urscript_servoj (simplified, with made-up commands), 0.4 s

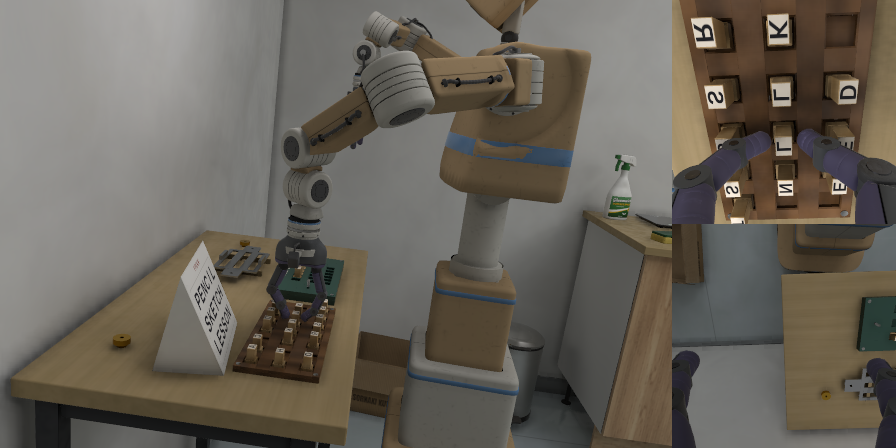R joints 120 28 -101 112 -83 25 83, 354 -204 307, 0 0 -100, 0 100 0, 126, tips 0 -74 146, 0 74 147. L joints 83 52 -117 91 -57 -5 -48, 359 405 36, 0 0 -100, 100 8 0, 20, tips 0 19 146, 0 -18 146. Torso joints 635. Base. Camera 170 1370 443, 13 -96 -23, -98 -16 11
right: servoj([2.0867, 0.4887, -1.7609, 1.9474, -1.4563, 0.4374, 1.4412])
right: rq_move(0)
right: set_thumb([0.000, -0.074, 0.146])
right: set_index([0.000, 0.074, 0.147])
left: servoj([1.4547, 0.9140, -2.0458, 1.5830, -1.0022, -0.0804, -0.8298])
left: rq_move(215)
left: set_thumb([0.000, 0.019, 0.146])
left: set_index([0.000, -0.018, 0.146])
set_torso([0.635])
set_base([0.000, 0.000, 0.0000])

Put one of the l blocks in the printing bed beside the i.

left: servoj([1.4533, 0.9091, -2.0442, 1.5829, -1.0028, -0.0817, -0.8252])
left: rq_move(233)
left: set_thumb([0.000, 0.013, 0.145])
left: set_index([0.000, -0.014, 0.146])
set_base([0.000, 0.000, 0.0003])
